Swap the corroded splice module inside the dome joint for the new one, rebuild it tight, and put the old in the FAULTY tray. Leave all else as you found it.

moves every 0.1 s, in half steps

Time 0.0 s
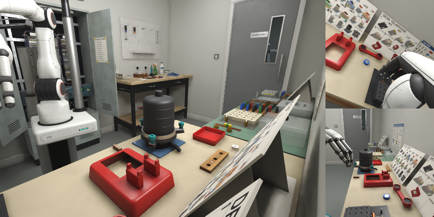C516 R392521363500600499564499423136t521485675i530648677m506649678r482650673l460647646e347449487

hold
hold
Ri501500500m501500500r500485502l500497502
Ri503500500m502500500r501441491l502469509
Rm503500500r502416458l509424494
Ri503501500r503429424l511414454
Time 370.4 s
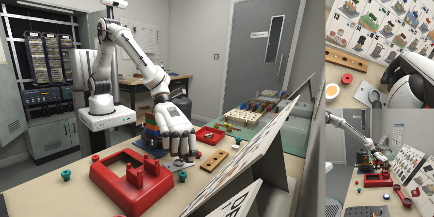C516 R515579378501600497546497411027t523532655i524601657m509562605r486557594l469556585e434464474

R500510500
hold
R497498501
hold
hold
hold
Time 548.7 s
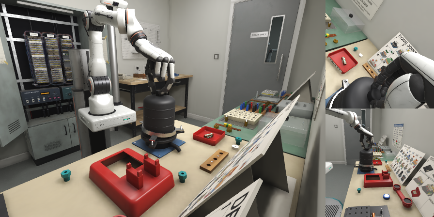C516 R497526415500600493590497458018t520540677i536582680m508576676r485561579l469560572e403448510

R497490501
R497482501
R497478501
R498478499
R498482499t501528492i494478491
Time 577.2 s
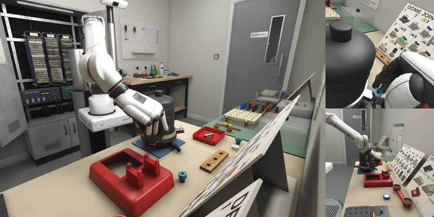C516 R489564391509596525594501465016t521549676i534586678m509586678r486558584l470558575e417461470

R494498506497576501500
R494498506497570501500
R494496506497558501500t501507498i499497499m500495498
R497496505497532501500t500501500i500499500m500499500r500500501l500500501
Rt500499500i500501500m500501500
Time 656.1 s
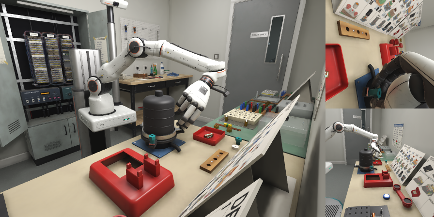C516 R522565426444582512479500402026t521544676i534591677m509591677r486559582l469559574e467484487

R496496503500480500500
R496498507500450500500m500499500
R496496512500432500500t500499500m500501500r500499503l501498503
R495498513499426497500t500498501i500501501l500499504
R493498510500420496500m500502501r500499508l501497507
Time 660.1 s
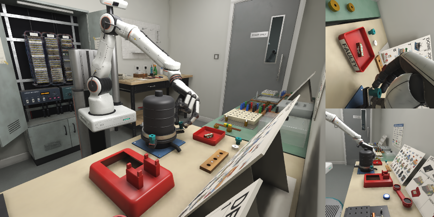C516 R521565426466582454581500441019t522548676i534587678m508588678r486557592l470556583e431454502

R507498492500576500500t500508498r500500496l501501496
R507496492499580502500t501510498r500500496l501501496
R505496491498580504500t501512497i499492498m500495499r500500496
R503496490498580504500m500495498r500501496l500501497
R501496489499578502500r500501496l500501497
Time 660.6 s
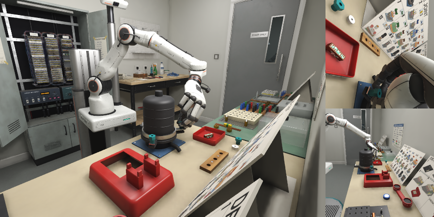C516 R522565426445582488521500402018t521548676i534586678m509587678r486557585l470557577e455469495

R499496488499574502500t502512496r500501496l500501497
R498496492499562502500t501508498i499495499m500496499r500500498l500500499
R497498496501534503500t500502500i500499500m500499500r500500501l500499501
Rt500499500i500501500m500501500r500500503l500499502
R497498501499502502500t500498500i500502500m500501500r500500502
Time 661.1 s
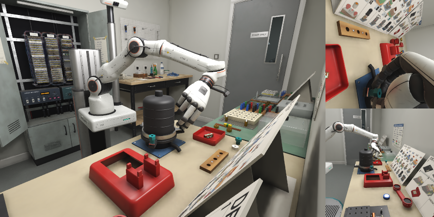C516 R522565426445582513478501402020t521547676i535588679m509589678r487558584l469557576e467484487

R497498501499492502500t500498500m500502500
R496496503499466502500t500497500i500502500m500502500
R496496507500440500500t500496500i500504499m500504499
R495496513501430498500i500503500m500502500
R493498512499424497500i499503500m500500499r500500502l501500502
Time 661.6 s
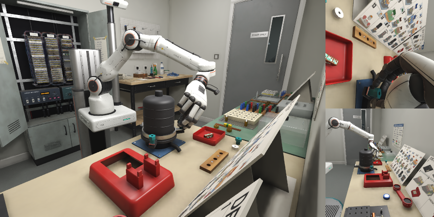C516 R522565426442581493513501401028t520543676i535592678m509593677r487558585l469557577e458472493

R493498510499418497500t501499500i499501500m500499500r499500504l501498503
R490498510502418496500t501504500i499494499m500496500r499500509l501498508
R488498509502420496500i500494500l500499506
R486498508502418496500i500495500m500496500
R487498507502438496500t500499500i500495500m500496500r500500501
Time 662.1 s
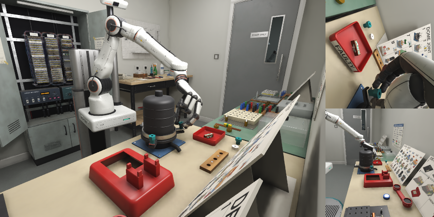C516 R522565426463581455578501438022t521545677i534588678m509589678r486557594l470555584e433455501

R491498504502472496500i500499499m500496500
Rt500498500i499498499m500499500
R497498501t500505499i499495499m500498499r500500499l501500499
R501498498501520498500t501511497i499493498m500496498r500500496l501501496
R503496495501550498500t501515496i499491497m500494497r500500496
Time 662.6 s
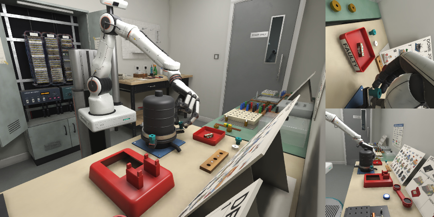C516 R521565426468582453583500444019t521546676i534587678m509587678r486557592l470556583e430454502

R507496492500572500500i498491497r500500496l501501496
R507496492499578502500r500500496l501501496
R507496492498580504500m499495498r500501496
R505496491498580504500r500501496l500501497
R503496490499578502500t502512497r500501496l500501497
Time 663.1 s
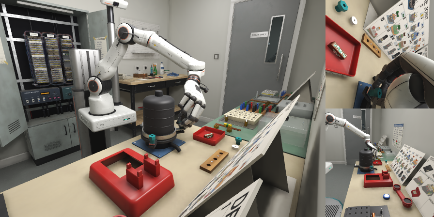C516 R522565426445582486525501403018t521547676i534586678m509586677r486558586l470557577e454468495

R501494489499574502500
R499494490498568504500t502510497i499493498m500496498r500501497l500500498
R498496495498544504500t501504499i500497499m500498499r500500501l500500501
R498496499499516502500t500499500i499500500m500501500
Rt500498500i500501500
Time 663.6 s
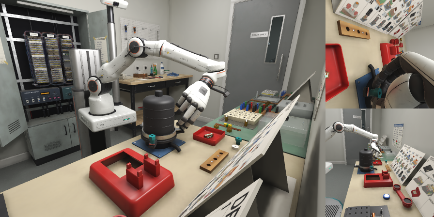C516 R522565426444582513478500402019t521547676i534588678m509588677r486558584l469558576e467484487

R498496499500498500500t500498500i500501500m500501500r500500501
R496496503500474500500t500497500i500502500m500502500
R496496507500446500500m500502499
R496496512500432500500i500502500r500500501l501499501
R494498511499426497500i500502499m500501500r500499502l500499502
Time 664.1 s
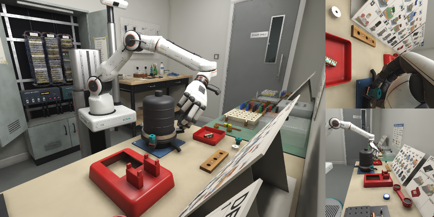C516 R522565426442581495510501400026t520543676i534591679m509590677r486558585l469558576e459474493

R493498510499420497500
R492496511500418496500t501501501i500496500m500499501r499499508l501498507
R490498510502418496500t501503501i500496501m500496501
R486498508502418496500i500496500l501499505
R486498508502428496500t500505500i500494500m500495500
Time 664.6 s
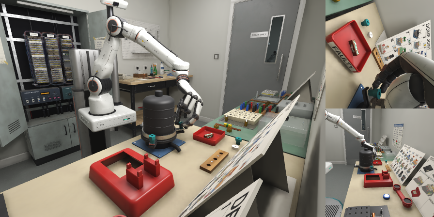C516 R522565426461581457575501434022t521545677i534588678m509588678r486557593l470555584e435456501

R489498508502458496500t500500499i500498500m500494500
Rt500502499i499498499m500498499
R497500501t500507498i498495498m500496497r500500498l500500498
Rt501513497i498493497m500494496r500500496l501500496
Rt501515496i499492497m500492496r500500496
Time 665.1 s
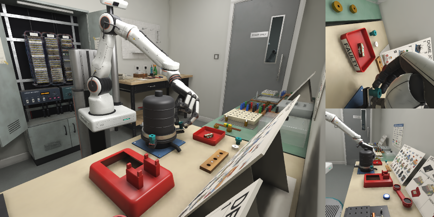C516 R521565426470582451586500449018t521547676i534587678m509587678r486557592l470555583e428453502

Rm500492497r500500496l501501496
R500498500500508500500r500501496l501501496
R504496497500538500500i498492498r500501496
R506496494500566500500t502513496r500501496l500501497
R508496493499578502500r500501496l500501497
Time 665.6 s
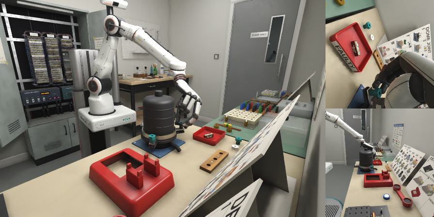C516 R521565426459582461569500428017t521548676i534587678m509586678r486557585l470557577e437457501

R507496492497580501500
R505496491497582501500r500501496l500501497
R503496490498580504500
R501496489498576504500
R499496488499570502500r499501499l500501499
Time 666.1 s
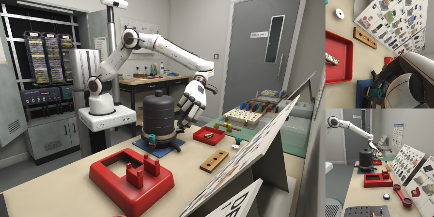C516 R522565426443582499502500400017t521548676i534587678m509586678r486558580l469558573e461475492

R499496493499554502500t501506499i499496499m500497499r500501500
Rt500499500i500501500m500500499r500500501l500500501
R498496499501506503500m500501500
Rt501498500i500502500m500501500
Rt500497500i500501500m500501500
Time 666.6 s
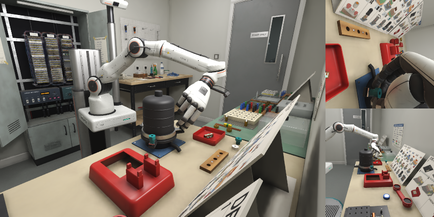C516 R522565426444582513478501402021t521546676i534589678m509589678r486559581l469559574e467484487

R497496501t500496500i500503500m500502500
Ri500503500m500503499
Ri499503499m500503499
Ri500501500
Rt501499500m500501500r500499503l500499502
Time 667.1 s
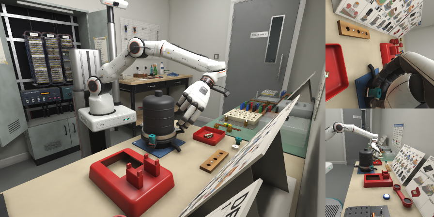C516 R522565426444582513478500402028t520543676i534593678m509592678r486559581l469559574e467484487

Ri500499500l502496504
Rr500499508l502497505
Rt500499500l501498505
Rr500499505l500500503
Rr500500503l500500502
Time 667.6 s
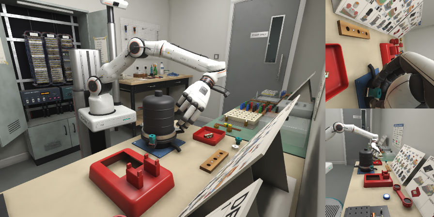C516 R522565426444582513478500402029t521541676i534592678m509593678r486557590l470555580e467484487

Rr500500503l501500503
hold
R496498498r499500503l501500502
Rl500501502
hold
